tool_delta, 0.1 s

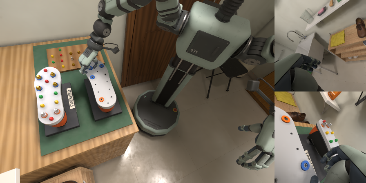R -142 532 423, 0 100 0, -67 0 -74, 20, tips 13 17 90, 14 62 92, 6 37 62, -8 34 55. L 350 358 75, 0 100 0, 38 0 92, 81, tips 13 10 103, 18 -89 104, 3 -89 105, -11 -90 102. Base. Camera 737, 13 84 52, 99 -15 0

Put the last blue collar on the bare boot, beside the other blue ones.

R463476496500500501499t500500500i500499500m500500500r500500500 L500500500500500500500 B500500500
